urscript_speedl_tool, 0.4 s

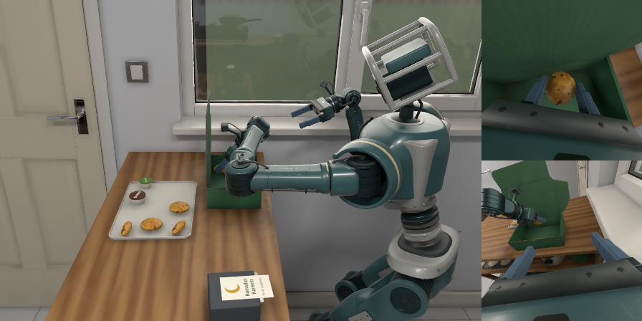R 220 563 1580, -92 38 -13, -14 0 99, 110. L -56 678 1415, -57 78 25, 39 -1 92, 54. Base. Camera 765, 1 42 91, 100 -1 0

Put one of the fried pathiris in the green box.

speedl(in_tool([0.000, 0.000, 0.000, 0.00, 0.00, 0.00]), a=5) # right
rq_move(0) # right
speedl(in_tool([-0.078, 0.003, 0.105, 0.00, -0.01, -0.01]), a=5) # left
rq_move(135) # left
set_base([0.000, 0.000, 0.000])
